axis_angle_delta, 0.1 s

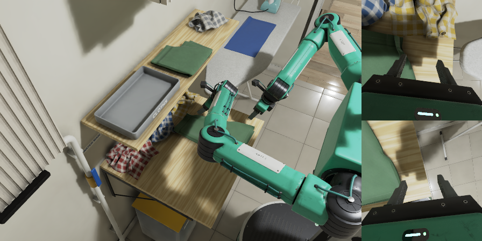R 443 -266 54, 33 -6 -94, -8 -100 4, 70. L 669 -174 55, 52 -9 -85, -9 -99 5, 70. Base. Camera 285 716 1110, 32 -55 -77, -87 -50 -1

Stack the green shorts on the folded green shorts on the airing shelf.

right position: 0.2 0.2 0.7; rotation: 0.54 0.21 -0.82 6.3
left position: -0.6 2.1 0.6; rotation: 0.23 0.22 -0.95 6.2
base: 0.0 0.0 0.0
